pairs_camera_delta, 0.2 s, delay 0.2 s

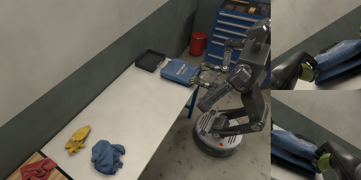R 641 -204 1838, -62 30 72, -60 -78 -18, 4, tips 18 41 122, 20 60 126, 5 58 125, -12 55 122, -28 56 109. L 526 -77 1728, -47 14 87, 66 70 25, 4, tips 14 -40 122, 20 -58 125, 4 -59 126, -12 -54 122, -28 -55 110. Base. Camera 1294, -6 -68 -73

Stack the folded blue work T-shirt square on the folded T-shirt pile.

R: position x=-1 y=-3 z=-2 grip=+1 thumb thumb_x=-3 thumb_y=-5 thumb_z=+1 index index_x=+1 index_y=+0 index_z=-1 middle middle_x=-1 middle_y=+3 middle_z=+1 ring ring_x=+0 ring_y=+6 ring_z=+0 little little_x=+0 little_y=+7 little_z=+0 | L: position x=-1 y=-2 z=-2 rotation rx=+0.0 ry=+0.0 rz=-0.1 grip=+1 thumb thumb_x=+1 thumb_y=+5 thumb_z=+1 index index_x=+1 index_y=-1 index_z=-1 middle middle_x=+0 middle_y=-2 middle_z=+0 ring ring_x=+0 ring_y=-7 ring_z=+0 little little_x=+0 little_y=-7 little_z=+0 | base forward=+0 left=+0 turn_left=+0.0
